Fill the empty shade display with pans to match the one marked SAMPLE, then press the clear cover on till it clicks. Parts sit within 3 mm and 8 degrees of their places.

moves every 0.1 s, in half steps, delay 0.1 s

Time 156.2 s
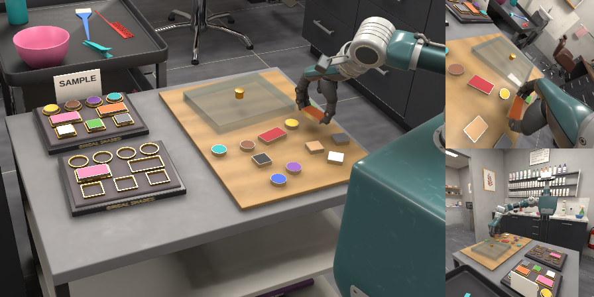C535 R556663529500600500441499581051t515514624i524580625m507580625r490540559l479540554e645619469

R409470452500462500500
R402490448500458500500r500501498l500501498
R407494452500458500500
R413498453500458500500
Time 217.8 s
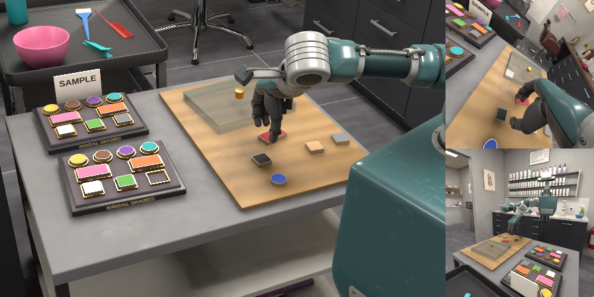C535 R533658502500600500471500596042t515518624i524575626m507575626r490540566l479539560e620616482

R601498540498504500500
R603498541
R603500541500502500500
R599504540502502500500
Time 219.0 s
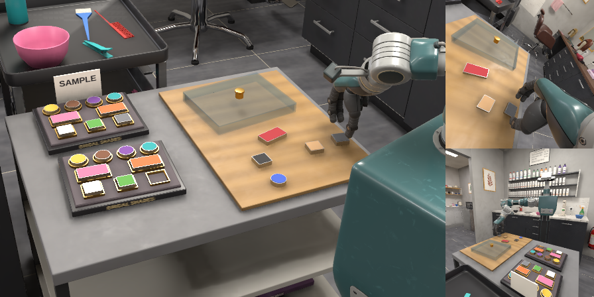C535 R570665518500600500474500597042t515518624i524575626m507575626r490540566l479539560e654602465

hold
R499510496500498500500
R499522496500496500500
R501530496
R500528498500498500500
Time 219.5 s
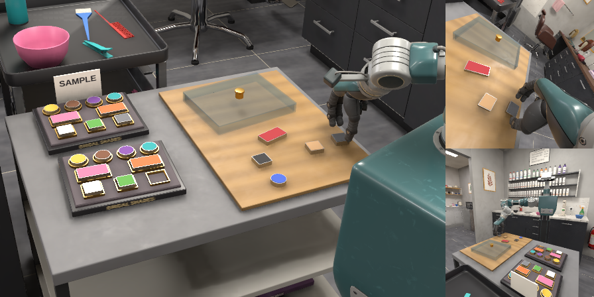C535 R570668517500600500473500596042t515518624i524575626m507575626r490540566l479539560e654603465

R500522498
R499516496
R499508496
hold
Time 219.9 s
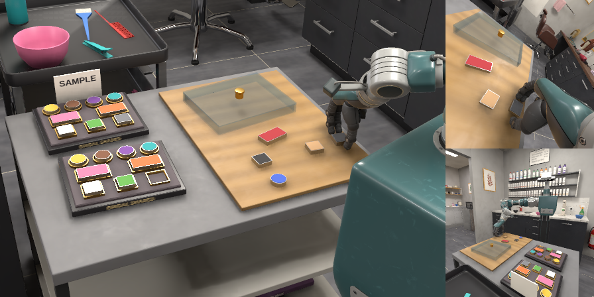C535 R570672517500600500472500596042t515518624i524575625m507575625r490540566l479539560e653604465

hold
R500504498
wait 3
R499498496t500506500i500495500m500495500
R499494496t500511500i500489500m500489500
Rt500512500i500488500m500488500
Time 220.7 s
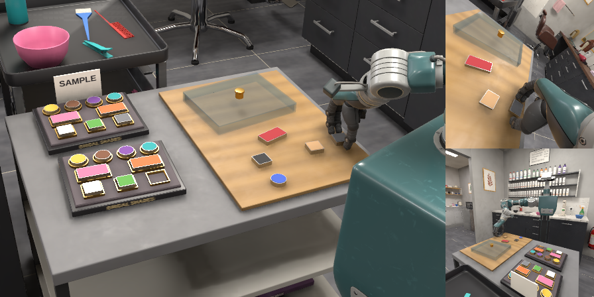C535 R570672517500600500472500596037t515521624i524573625m507573625r490540566l479539560e653604465

Rt500503500i500499500m500499500
Rt501508498i500498499m500498499r500500498l500500498
Rt502514496i499496498m499496497r500500497
Ri499493498m499493497l500500497
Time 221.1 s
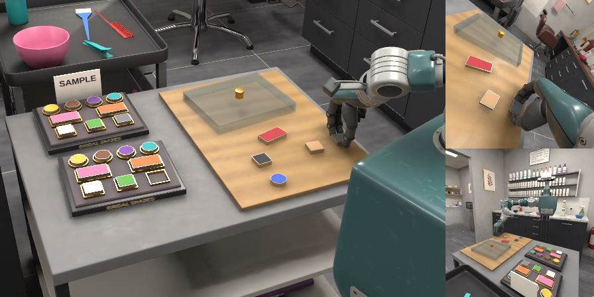C535 R570672517500600500472500596027t515526625i524568626m507568626r490540566l479539560e653604465

R500494498t501513496i499491498m499492497r500500497l501500497
R500480498t501513497r500500497
R495460495r500500497l501501498
R478442488m500493498r500500497l500500498
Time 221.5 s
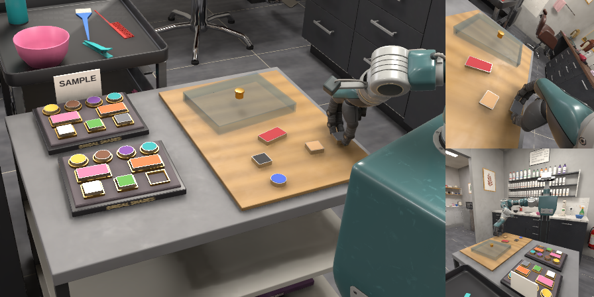C535 R570670517500600500472500596025t515527624i524567625m506567625r490540561l479539556e654603465

R455432480500498500500
R426448467t501515496i499493498m500494498r500501497l500500498
R404468457500498498500e432530549
R391488452500498498500
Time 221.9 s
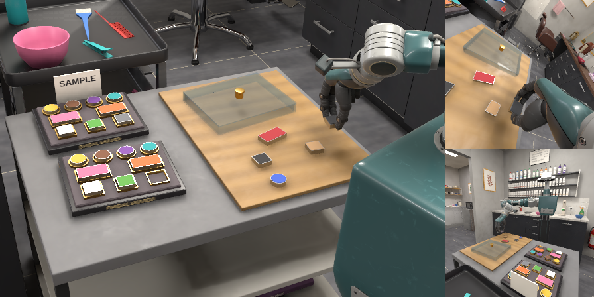C535 R560659513500600500471500596025t515526624i524567625m506567625r491540558l479540553e646607471

R389494451500496500500r499501499l500501498
R392500448500496500500
R391500450
R389498449500498500500r500501499l500501499
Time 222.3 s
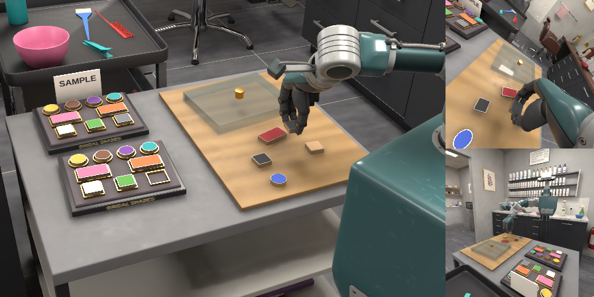C535 R538658504500600500469500595025t515526624i524567625m506567625r490541557l479541551e626615480

R389500449500496500500e388528525
R391500450e388520519
R391498450502496500500e388518511
R391498450e384514503
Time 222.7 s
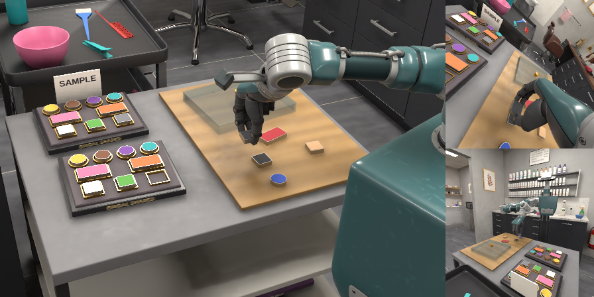C535 R516658494500600500468500595025t515526624i524567625m506567625r490542556l478542551e603620484

R389498449
R391500452500498500500
R393502450
R404510455
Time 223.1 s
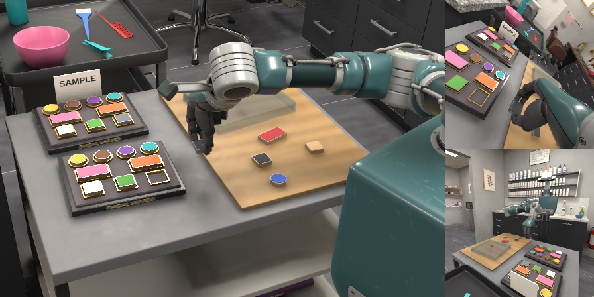C535 R496658486501600500466500594025t515526624i524567625m506567625r490542556l478542551e585621483

R419518461501498502500e422504476
R449524475e455506482
R476526488
R495520495
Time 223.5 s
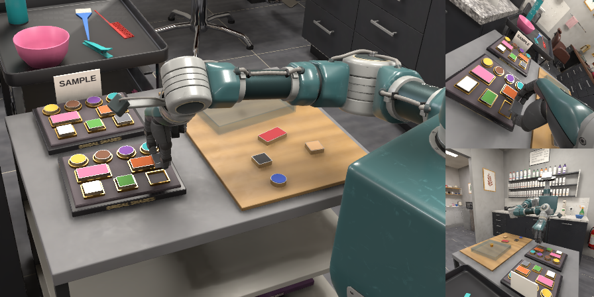C535 R479662478500600500465500594025t515526624i524567625m506567625r490542556l478542551e568623478

R499510498500500500500
hold
hold
hold
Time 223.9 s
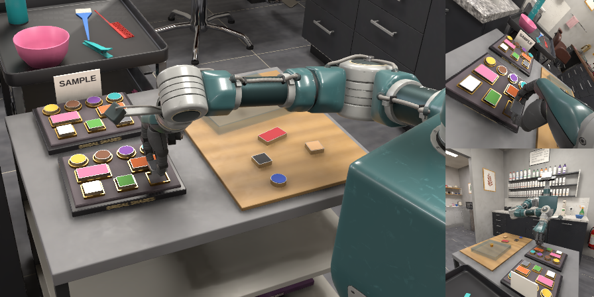C535 R479664478500600500465500594025t515526624i524567625m506567625r490542556l478542551e568624478

R500506498
R500514498500498500500
R500522498
R500518498
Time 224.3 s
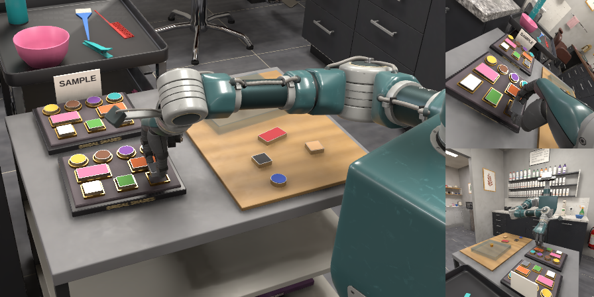C535 R479666478500600500464500593025t515526624i524567625m506567625r490542556l478542551e568625478

R501514496
R501510496t500514496r500501500
hold
R499502498
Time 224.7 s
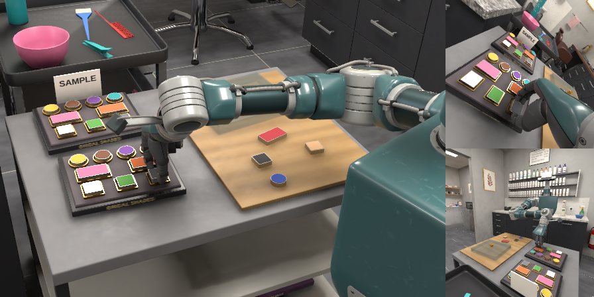C535 R479669478500600500464500593025t514526624i524567625m506567625r490542556l478542551e569626477

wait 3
Rt500508498i500497499m500497499
Rt500501500i500500501m500499500
Rt500499500i500501500m500501500
Rt500499500i500502500m500502500
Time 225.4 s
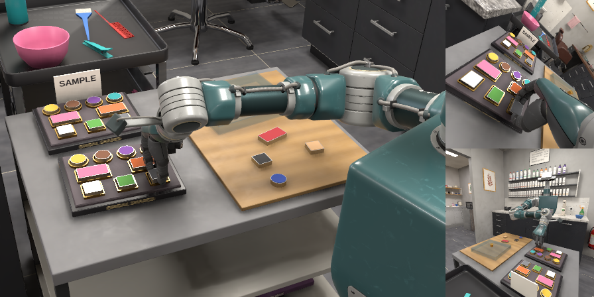C535 R479669478500600500464500593027t514525624i524567626m506567625r490543556l478542551e569627477

Rt500498499i500503499m500503500
R500496498t500498500i500503500m500504500
R500484498t500495500i500505500m500507501r500499502l500499503
R502468499m500506501r500498506
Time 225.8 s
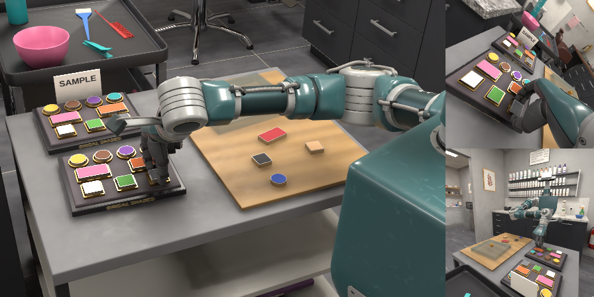C535 R479669478500600500464500593031t514523624i524570625m506569624r490543556l478542551e569627477

R512454501t501497500i500503500r500499505l501498506
R519450505m500501500r500499503l500499503
R523458508i500501500r500500502
R519472505r500500502l500500502
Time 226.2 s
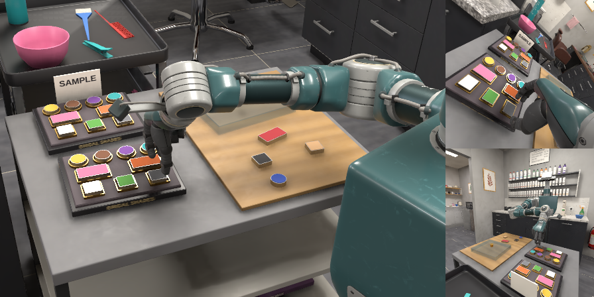C535 R481661479500600500464500593040t515519624i524574625m506575625r490541561l479540556e570624479

R512488501r500500502
R504494499r500500502
Rr500500502l500500502
hold
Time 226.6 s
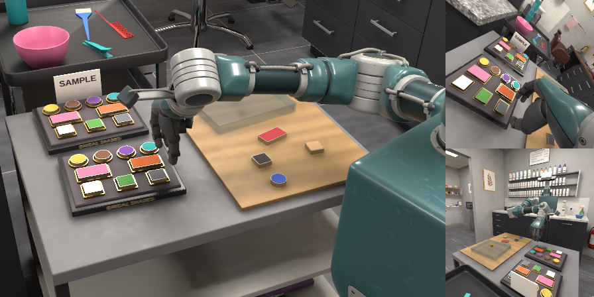C535 R484657480500600500464500593040t515519624i524574625m506575625r490541565l478540558e572622480

hold
R504490509r500499501l501499501
R511484523e516484510
R523484547
R535490567500502500500
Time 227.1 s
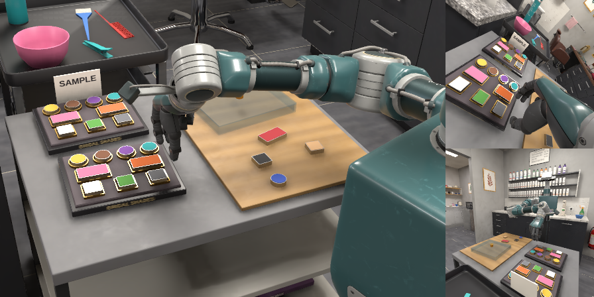C535 R485656483500600500464500593040t515519624i524574625m506575625r490540566l479539560e575620482

R542494585
R546498594500504500500
R547500599500504500500e553486511
R547500599500504500500
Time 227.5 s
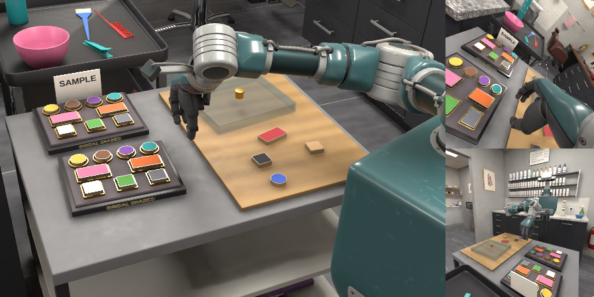C535 R492655498500600500465500594040t515519624i524574625m506575625r490540566l479539560e584619484

R549498599502504500500
R549500599502504500500
R549498601502504500500
R547498599500504500500
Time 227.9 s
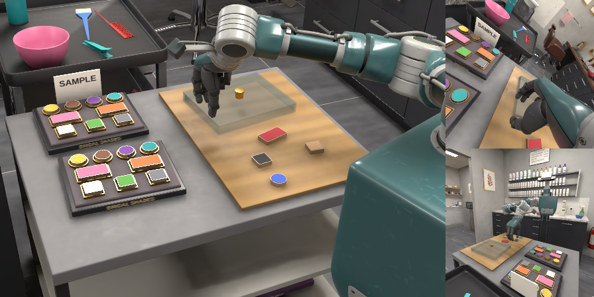C535 R503655521500600500468500595040t515519624i524574625m506575625r490540566l479539560e594617485

R547498599500504500500e520488503
R546500596502504500500e512488503
R542502587502504500500e506492501
R535506573e500496500
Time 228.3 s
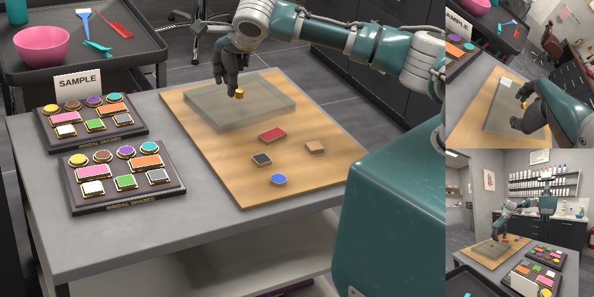C535 R512655539500600499471501596040t515519624i524574625m506575625r490540566l479539560e597615486

R525510550502502500500
R514514526
R506512508
hold
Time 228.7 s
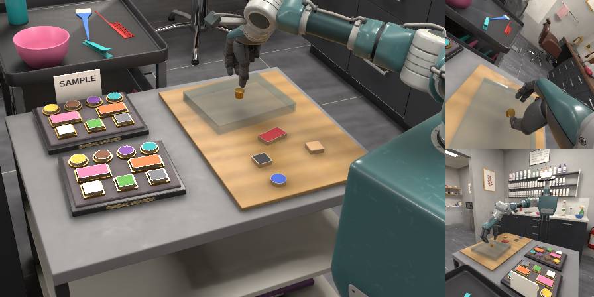C535 R517657551500600500472500596040t515519624i524574625m506575625r490540566l479539560e597614486

hold
hold
hold
R502506490t500501500i500499500m500499500
R506516485t500505500i500498500m500498500l500501499
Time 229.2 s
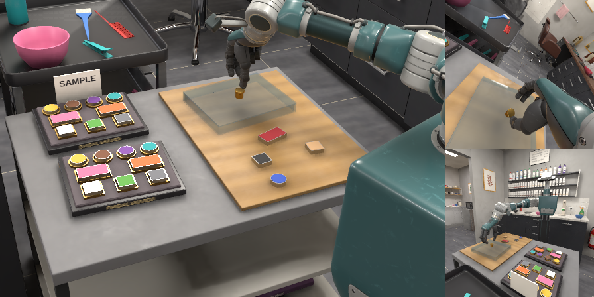C535 R517658551500600500472500596040t515519624i524574625m506575625r490540566l479539560e597615486

R505526487t500502500l500501500
R502528492t500502500i500499500
R500524494t501506499i500496500m500496499r500500499l500500499
R499514496t500499500i500500501m501500500r499500500l500499500
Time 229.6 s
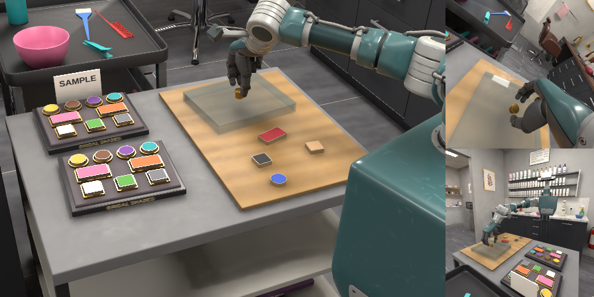C535 R518663550500600500472500596035t515522624i524572625m506573625r490540566l479540560e599617485

R501506496t500505500i500498500m500497500r500500499l500500499
R500502498t500498501m500500501r500500501l500500501
Rt500503500i500496499m500498500r500501500l501500500
Rt500498500i500499500m500501500r500500501l500500501
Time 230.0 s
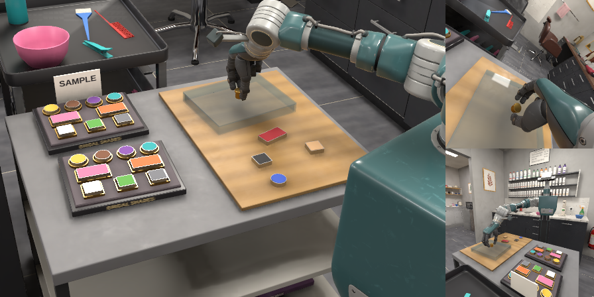C535 R518665550500600500472500596030t515525624i524570625m506570625r490540566l479539559e599618485

Ri500501500m500500499
Rm500501500
Ri500501500
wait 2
Rt500504500i500496500m500495500
R501496496
Rt500504500i500496500m500495500
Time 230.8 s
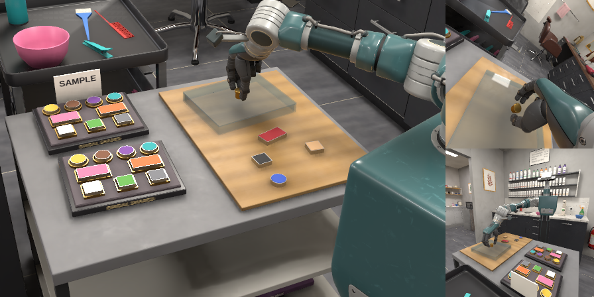C535 R518665550500600500472500596026t515526624i524568625m506567625r490540566l478539560e599618485

Rt500504500i500495500m500495500
Rm500495500
R499500498t500503500i500495500m500495500
Rt500499500i500495500m500495500
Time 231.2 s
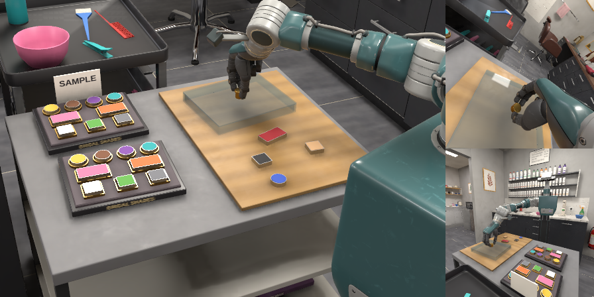C535 R518664549500600500472500596019t515529624i524563625m506562625r490540566l478539560e599618485

Ri500495500m500495500
Rt500501500i500499500m500499500
R501496496t501508499i499499499m500499499r500500499l501500499
R501484496t501514497i499497499m500497498r500500497l501500497
R499468496500502500500t501516496i499494498m500494497
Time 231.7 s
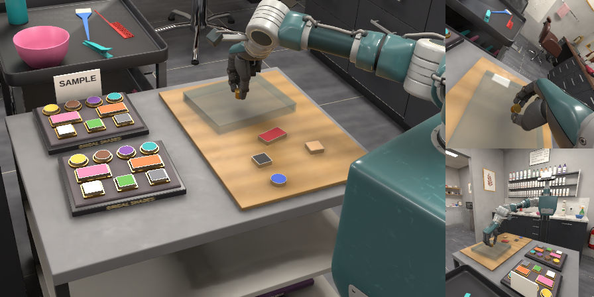C535 R518664549500600500472500596016t515529624i524561625m506560625r490540566l479539559e599618485

R490450489t501513496r500500497
R481440477t501513496i499490497m499491497r500500497l501500497
R462446453500502500500r500500497
R445462432500504500500i498491497r500500497e468488502
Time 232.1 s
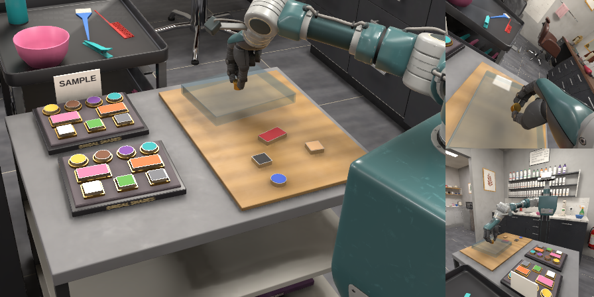C535 R517657548500600500473500596014t515531624i524561626m507560625r490540562l479539557e598615486

R430480416500506500500t501514496m500493497r500500497l500500498e454494501
R424490410500506500500e447500497
R422496408500508500500t501515496i499493498r500501497l500500498
R422498408500508500500
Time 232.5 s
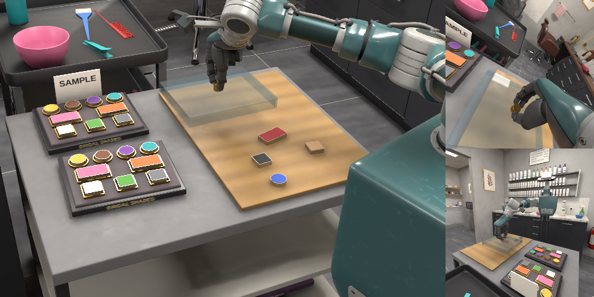C535 R502652531500600500477500597014t515530624i524560625m506559626r491540559l479539553e587614485

R423498406500508500500
R423498406500508500500r499501499l500501499
R421498406500508500500e419502477
R420498408500508498500e414496472
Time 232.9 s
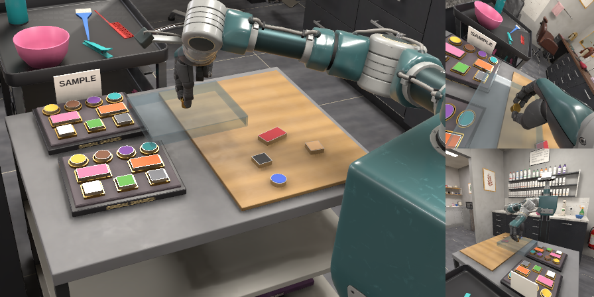C535 R487652513499600500483500598014t515531624i524560626m506559626r490541557l479540552e572616482

R422496408500508498500i498492497r500502499l500501499e409494467
R424498409500508500500e413498461
R429502414
R437506424500504500500
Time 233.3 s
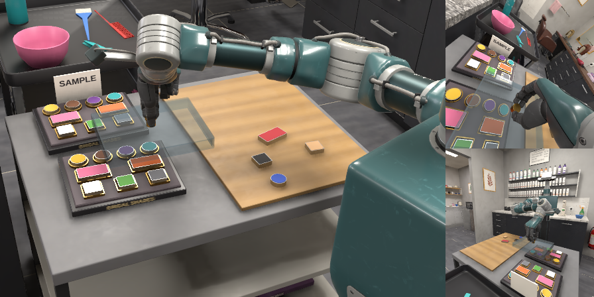C535 R473652497500600500487500599014t515531624i524560625m506559626r490542556l478541551e559615477

R451516440500504500500
R464524454
R482526475
R493522488
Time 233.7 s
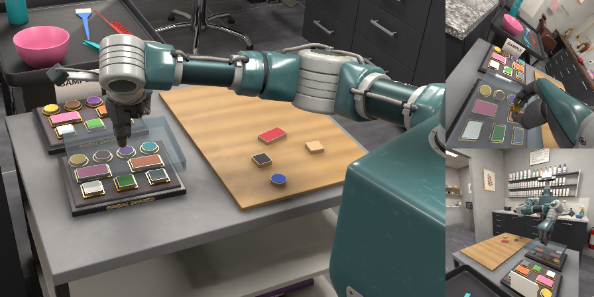C535 R461656484500600500490500599014t515530624i524560625m506559626r490543556l478541551e547618469

R499514498
hold
hold
R501498496
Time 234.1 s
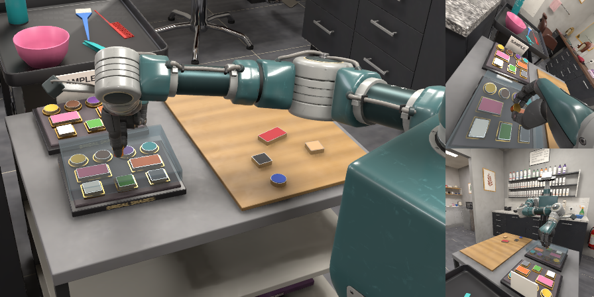C535 R461658484500600500490500600014t515530624i524560625m506559626r490543556l478541551e547619468

hold
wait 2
R501500496
R501504496503500503500
R503506497505498505500
